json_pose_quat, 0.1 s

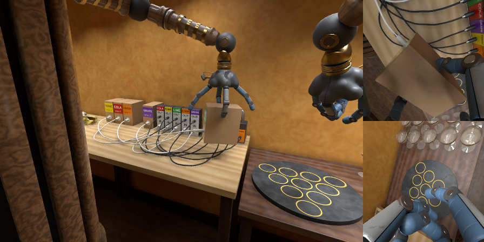R 486 -647 279, 48 -34 -81, -66 47 -58, 0, tips 0 22 145, 17 0 179, 0 -24 104, -18 0 179. L 582 -255 239, 0 -1 -100, 91 41 0, 78, tips 0 48 178, 140 0 161, 1 -49 179, -139 0 161. Base. Camera -225 -417 429, 88 39 -29, 41 -91 1
{"right": {"position": [0.486, -0.647, 0.279], "rotation": [0.141, -0.438, 0.845, -0.272], "gripper": 0.000, "thumb": [0.000, 0.022, 0.145], "index": [0.017, 0.000, 0.179], "middle": [0.000, -0.024, 0.104], "ring": [-0.018, 0.000, 0.179]}, "left": {"position": [0.582, -0.255, 0.239], "rotation": [0.003, 0.543, 0.840, -0.002], "gripper": 0.078, "thumb": [0.000, 0.048, 0.178], "index": [0.140, 0.000, 0.161], "middle": [0.001, -0.049, 0.179], "ring": [-0.139, 0.000, 0.161]}, "base": [0.000, 0.000, 0.000]}

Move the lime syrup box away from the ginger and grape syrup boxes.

{"right": {"position": [0.485, -0.648, 0.278], "rotation": [0.142, -0.438, 0.845, -0.272], "thumb": [0.000, 0.029, 0.135], "index": [0.017, 0.000, 0.178], "middle": [0.000, -0.025, 0.111], "ring": [-0.017, 0.000, 0.178]}, "left": {"position": [0.582, -0.256, 0.247], "rotation": [0.002, 0.541, 0.841, -0.001], "gripper": 0.063, "thumb": [0.000, 0.010, 0.160], "middle": [0.000, 0.003, 0.150], "ring": [-0.140, 0.000, 0.160]}}
